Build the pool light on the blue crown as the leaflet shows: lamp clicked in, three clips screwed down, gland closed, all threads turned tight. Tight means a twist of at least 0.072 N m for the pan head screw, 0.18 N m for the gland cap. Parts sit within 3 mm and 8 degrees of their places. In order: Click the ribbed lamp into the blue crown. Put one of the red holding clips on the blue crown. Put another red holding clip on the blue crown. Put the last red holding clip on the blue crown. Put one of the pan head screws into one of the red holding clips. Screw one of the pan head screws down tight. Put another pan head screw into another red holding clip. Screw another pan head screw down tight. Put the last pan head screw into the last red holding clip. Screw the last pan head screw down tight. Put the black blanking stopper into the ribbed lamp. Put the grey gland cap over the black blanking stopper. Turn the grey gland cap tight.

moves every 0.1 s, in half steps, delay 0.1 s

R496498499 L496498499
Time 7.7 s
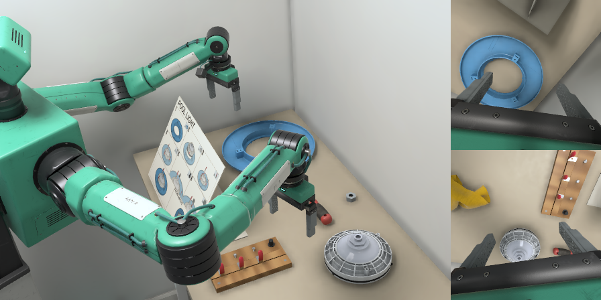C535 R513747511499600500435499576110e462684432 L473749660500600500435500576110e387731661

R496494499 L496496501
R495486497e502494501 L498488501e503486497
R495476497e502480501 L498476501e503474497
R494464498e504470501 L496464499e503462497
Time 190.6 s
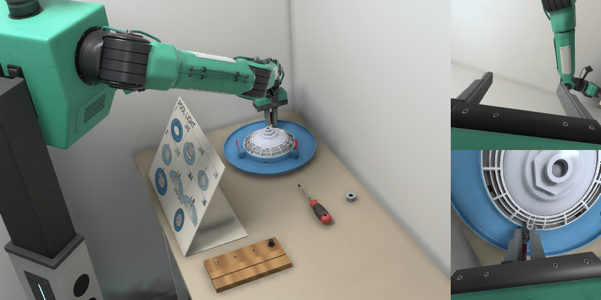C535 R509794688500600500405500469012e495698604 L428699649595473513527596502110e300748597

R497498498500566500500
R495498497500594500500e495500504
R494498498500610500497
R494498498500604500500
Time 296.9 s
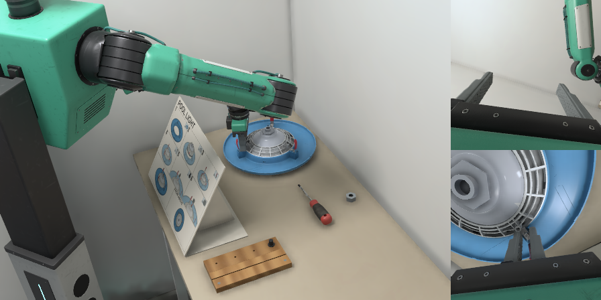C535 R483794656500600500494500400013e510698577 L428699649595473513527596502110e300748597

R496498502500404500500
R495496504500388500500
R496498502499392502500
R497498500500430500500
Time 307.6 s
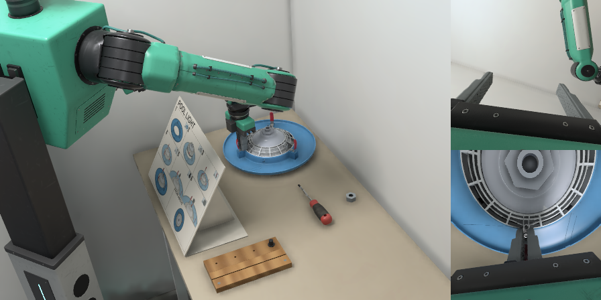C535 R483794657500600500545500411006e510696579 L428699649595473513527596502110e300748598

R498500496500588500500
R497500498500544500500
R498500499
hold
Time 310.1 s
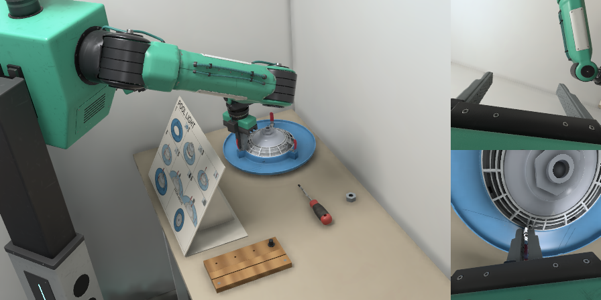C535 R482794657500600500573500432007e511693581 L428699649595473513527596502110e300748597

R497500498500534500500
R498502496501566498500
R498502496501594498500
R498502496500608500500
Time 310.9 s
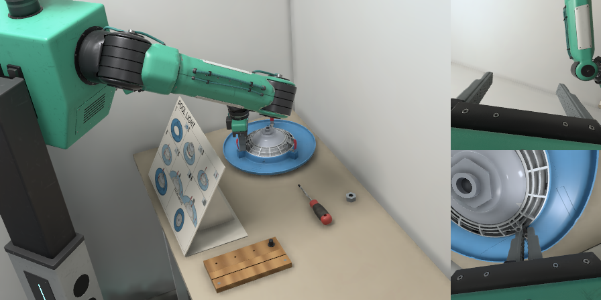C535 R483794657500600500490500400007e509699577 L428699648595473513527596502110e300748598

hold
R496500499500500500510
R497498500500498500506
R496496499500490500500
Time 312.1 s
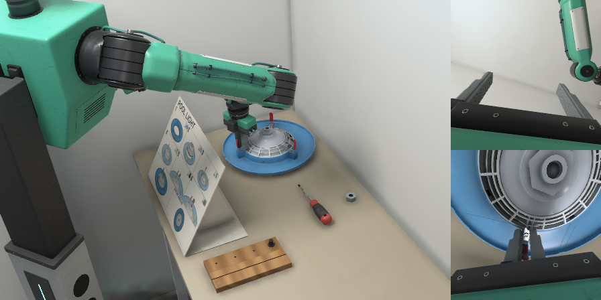C535 R482794657500600500572500430013e511694580 L428699649595473513527596502110e300748597

R498498499500500500500
hold
R498498499
R497498500500500500487
hold
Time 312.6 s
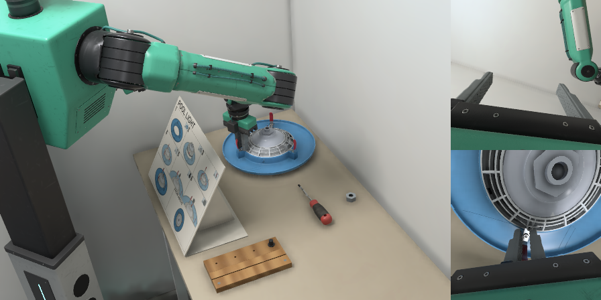C535 R482794657500600500573500431010e511694580 L428699649595473513527596502110e300748597

hold
hold
R498498499500504500500
R498500499500516500500
R498500499501534498500
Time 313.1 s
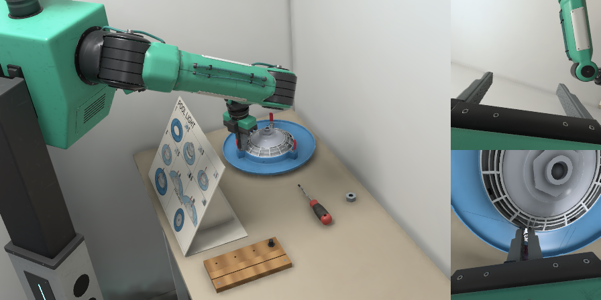C535 R482794657500600500571500430007e511694580 L428699649595473513527596502110e300748597

R500500497501566498500e497508498
R498500496501594498500
R498500496500608500500
R498500496500604500500
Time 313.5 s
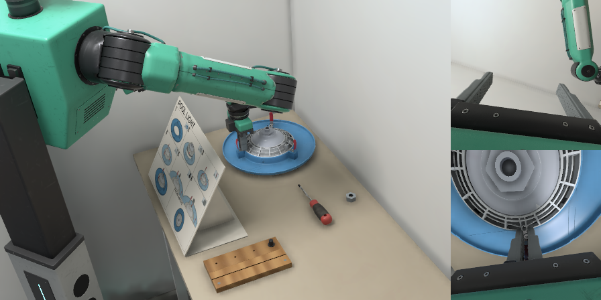C535 R483794657500600500526499404007e510696579 L428699649595473513527596502110e300748598

R497500498501566498500
R497500498501526498500
hold
hold
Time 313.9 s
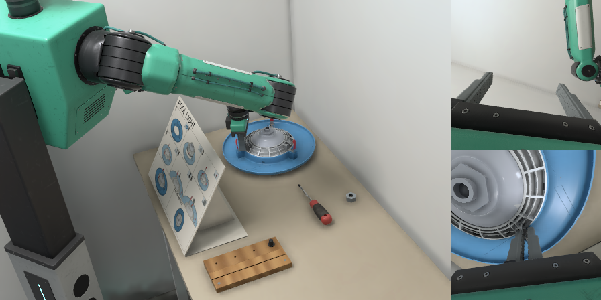C535 R483794657501600500487500401007e509699577 L428699649595473513527596502110e300748598

R497498500500500500510
R496498499500498500506
R496496499500490500500
R496494499500474500500
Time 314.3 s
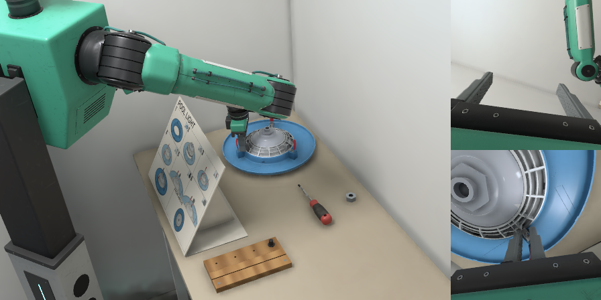C535 R482794657500600500488500401013e509699577 L428699649595473513527596502110e300748598

R496494502500438500500
R496496502499404502500e506478519
R495496504499388502500
R496496502500392500500
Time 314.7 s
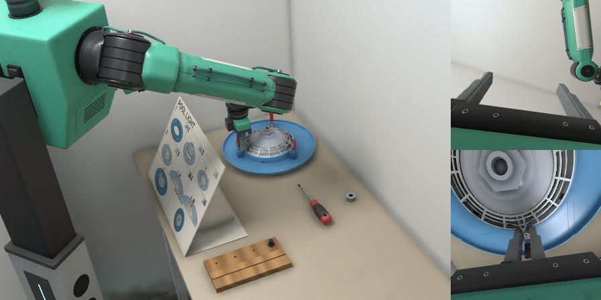C535 R482793657500600500538500408013e510696579 L428699649595473513527596502110e300748597

R496500499500430500500
R498502499500474500500
hold
hold
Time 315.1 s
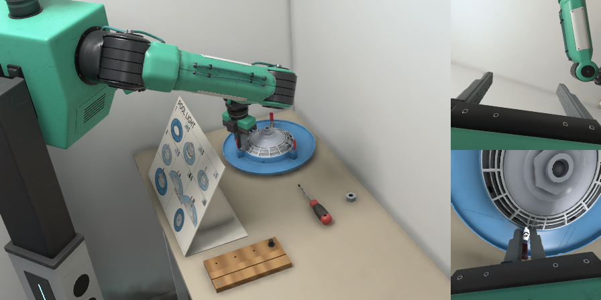C535 R482794658500600500573500431013e511694581 L428699649595473513527596502110e300748597

hold
R497498500500500500487
hold
hold
hold
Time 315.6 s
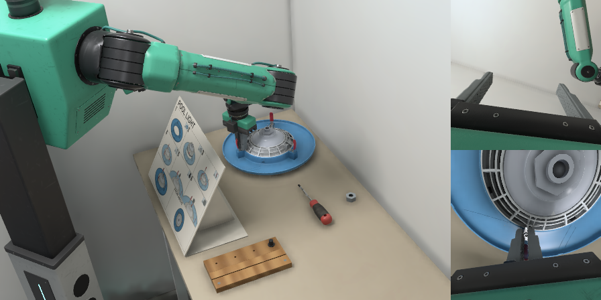C535 R482794658500600500572500431007e511694581 L428699649595473513527596502110e300748597

R497500498500508500500
R497500498501524498500
R498500496501552498500
R498500496500582500500
R499500494500604500500e493516493
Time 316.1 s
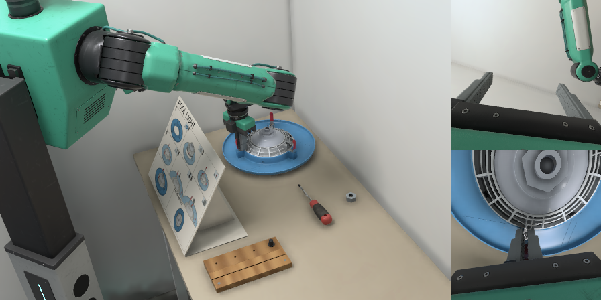C535 R482794657500600500559500419007e510695580 L428699649595473513527596502110e300748597

R499500494500612500500
R498500496501588498500
R497500498500544500500
R498500499
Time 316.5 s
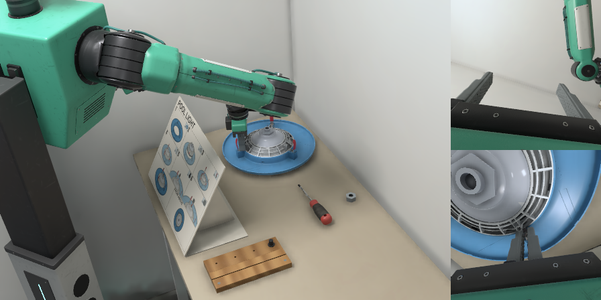C535 R482794657500600500493500400007e509698577 L428699649595473513527596502110e300748598

R498500499498502499500
hold
hold
R498500499498500499519
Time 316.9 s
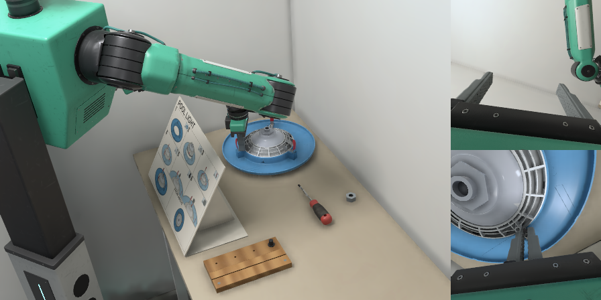C535 R482794657500600500487500401007e509699577 L428699649595473513527596502110e300748598

hold
hold
R498500499501500498500
R498484499
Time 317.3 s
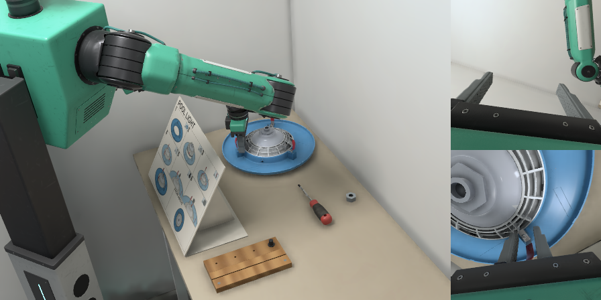C535 R482794657500600499487499401026e509699577 L428699649595473513527596502110e300748598

R501456498
R503432500
R505420496
R506432470500496500500
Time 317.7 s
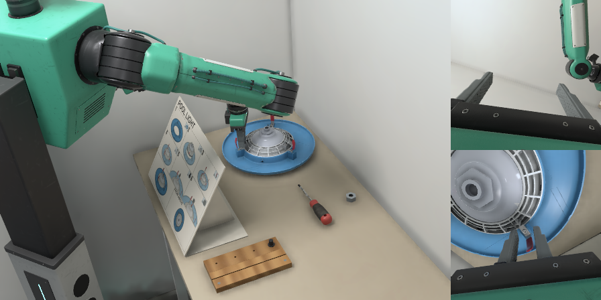C535 R483787657500600500487500401026e511696575 L428699649595473513527596502110e300748598

R510460431500490500500
R514488394499486502500e532468417
R516504377499484502500
R517510370500484500500
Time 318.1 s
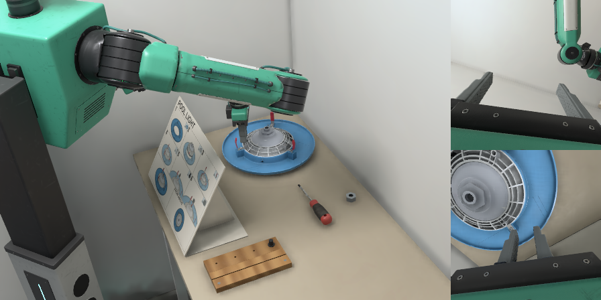C535 R485778644500600500493500400026e517689564 L428699649595473513527596502110e300748598

R514514370498484499500
R514514370498484499500
R515512371500484500500
R515512368500484500500
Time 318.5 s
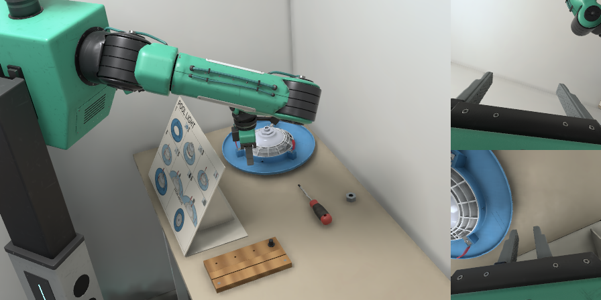C535 R489780617501600500504500400026e521682541 L428699648595473513527596502110e300748597

R515514368499484502500
R515514368499484502500
R515512371500484500500
R515512371498484499500
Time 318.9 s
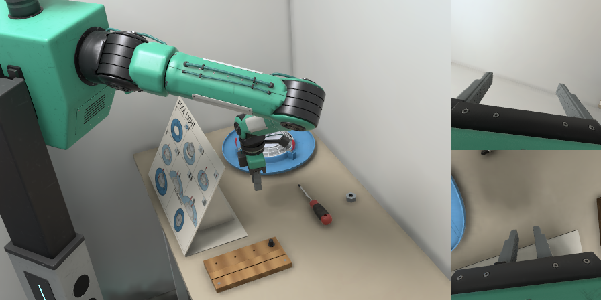C535 R493784589500600500516500401026e520671521 L428699648595473513527596502110e300748598

R514512370498482499500
R515512371500484500500
R516512374500484500500
R512516393500486500500
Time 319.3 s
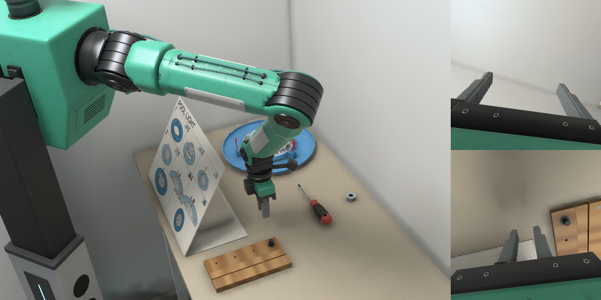C535 R496786562500600500528500404026e516659507 L428699649595473513527596502110e300748598

R509520425500490500500
R503518458
R500510483
R497502498498500499500
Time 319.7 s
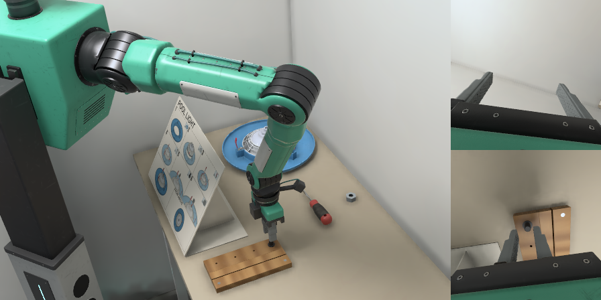C535 R498790545500600500535500406026e514654503 L428699648595473513527596502110e300748598

R497498500
hold
R498504499
R497518500
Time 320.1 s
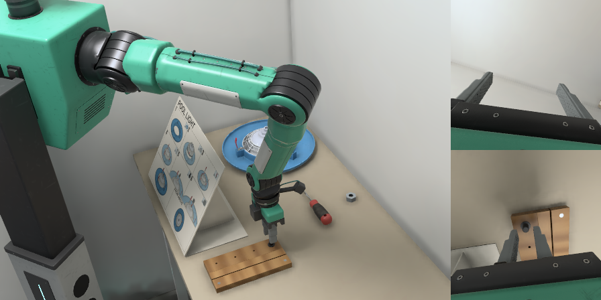C535 R498791545500600499535499406026e515654503 L428699649595473513527596502110e300748598

R497528500
R497528500501498498500
R497520500
hold
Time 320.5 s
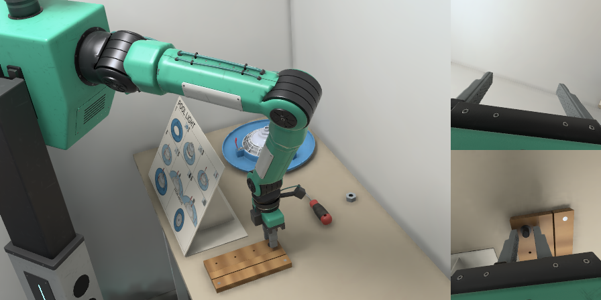C535 R498796545500600500536500407026e515658505 L428699649595473513527596502110e300748598

hold
hold
R498498499
hold
R500498500
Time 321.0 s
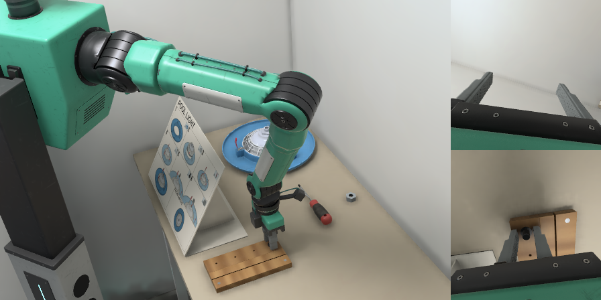C535 R498797545501600500536500407026e516659506 L428699649595473513527596502110e300748598

R500498500
hold
hold
R498498499500500500474
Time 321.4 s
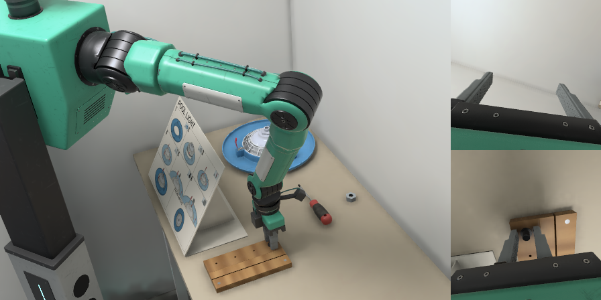C535 R499797545501600500536500407026e516659506 L428699649595473513527596502110e300748598

hold
hold
hold
R497494500
R497472500
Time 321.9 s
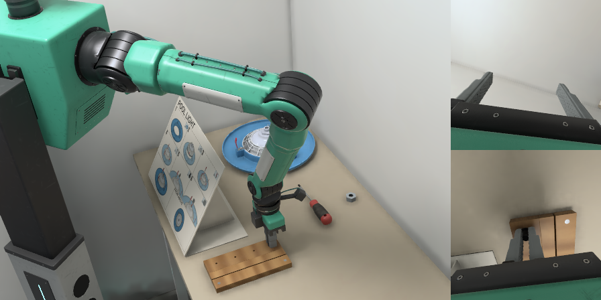C535 R499797545500600500536500407010e516659506 L428699649595473513527596502110e300748598

R497450508500502500500
R497444542500512500500
R499454580500520500500
R502468612500526500500
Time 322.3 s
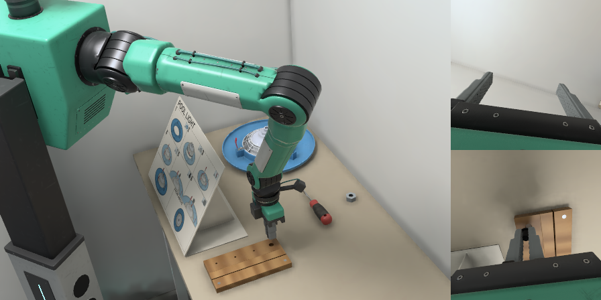C535 R499789549501600500533500405010e515654504 L428699648595473513527596502110e300748598

R505478621500528500500
R505482624502530501500e519544553
R504482623502530501500
R502480624501530498500
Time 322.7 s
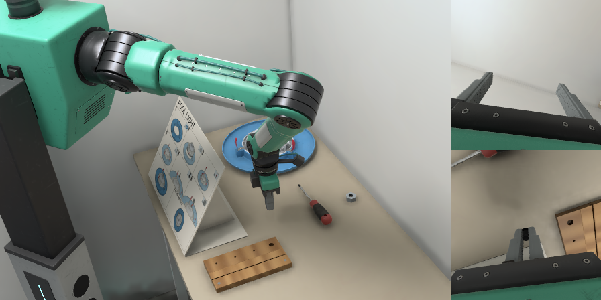C535 R500784573500600500513500401010e518662511 L428699649595473513527596502110e300748598

R501480623500530500500
R504480626500530500500
R504482623500530500500
R504482623501530498500
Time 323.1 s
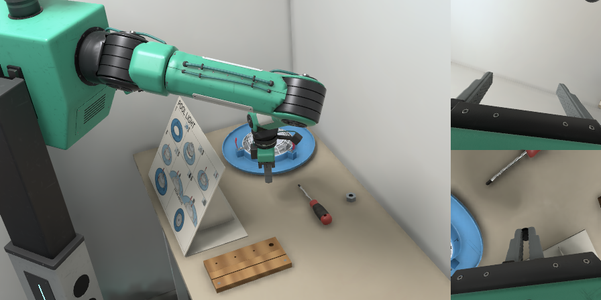C535 R502781600500600500491500400010e521672526 L428699649595473513527596502110e300748598

R504480623501530498500
R504480623501530498500
R502480624501528498500
R502480624500528500500e490524603
